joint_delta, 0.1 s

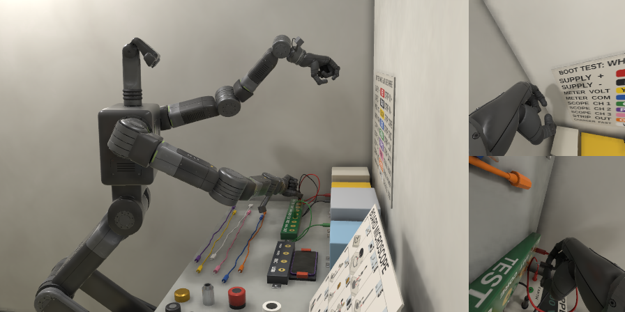R joints 64 7 -87 66 -2 -15 -3, 627 137 814, 90 13 -42, -13 99 4, 0, tips 16 36 106, 19 57 107, 6 45 62, -10 44 55, -22 43 50. L joints 102 -2 -34 45 20 -81 44, 724 55 1258, 38 -21 -90, -91 -26 -32, 8, tips 18 -30 106, 18 -64 108, 6 -43 74, -10 -40 66, -22 -39 59. Torso joints 263. Base. Camera 267 -1493 1339, 6 98 -21, 100 -7 -5

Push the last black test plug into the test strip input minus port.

R497499502503497497499499t501506498i501494496m500500500r500500500l500500500 L500500500500500500500501t500500500i500500499m500500500r500500499l500500500 B500500500
